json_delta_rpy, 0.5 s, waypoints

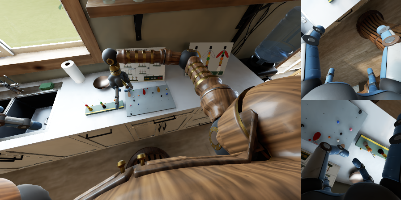R 608 34 150, 0 0 -100, 39 92 0, 22, tips 0 -21 162, 146 0 157, 0 21 163, -146 0 157. L 265 360 484, 0 0 -100, 15 -99 0, 195, tips 0 110 179, 110 0 179, 0 -110 179, -110 0 179. Base. Camera 102 -18 749, 52 -17 -84, -30 -95 0

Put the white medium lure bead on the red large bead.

{"right": {"position": {"x": 14.2, "y": -51.6, "z": -41.0}, "rotation": {"roll": -0.1, "pitch": 0.0, "yaw": 32.9}, "thumb": {"thumb_x": 0.0, "thumb_y": 0.6, "thumb_z": -0.1}, "index": {"index_x": -0.7, "index_y": 0.0, "index_z": 0.5}, "middle": {"middle_x": 0.0, "middle_y": -0.2, "middle_z": -0.2}, "ring": {"ring_x": 0.6, "ring_y": 0.0, "ring_z": -0.5}}, "left": {"position": {"x": 0.1, "y": -0.1, "z": 0.0}, "ring": {"ring_x": -0.1, "ring_y": 0.0, "ring_z": 0.0}}}
